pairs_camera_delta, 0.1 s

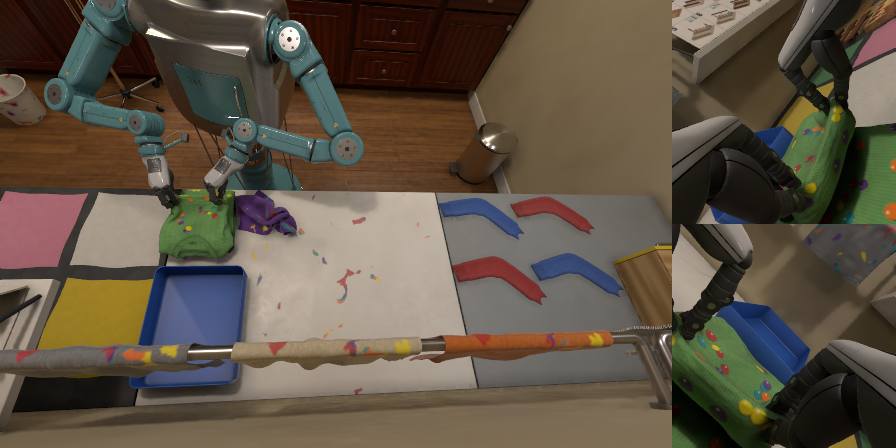R -481 -65 886, -1 70 71, 23 69 -68, 2, tips 10 33 125, 22 47 125, 6 53 127. L -357 -79 905, -25 66 71, 48 -55 68, 0, tips 16 -37 125, 21 -51 126, 1 -51 125. Base. Camera 905, 9 -45 -89

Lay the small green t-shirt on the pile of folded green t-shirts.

R: position x=-1 y=-5 z=+16 rotation rx=+0.6 ry=+0.0 rz=+0.1 grip=-2 thumb thumb_x=+9 thumb_y=+39 thumb_z=-18 index index_x=-4 index_y=-23 index_z=-12 middle middle_x=-1 middle_y=-16 middle_z=-9 | L: position x=-1 y=-5 z=+16 rotation rx=+0.6 ry=+0.0 rz=+0.0 thumb thumb_x=+4 thumb_y=-36 thumb_z=-18 index index_x=-2 index_y=+26 index_z=-13 middle middle_x=+4 middle_y=+11 middle_z=-6 | base forward=+0 left=+0 turn_left=+0.0
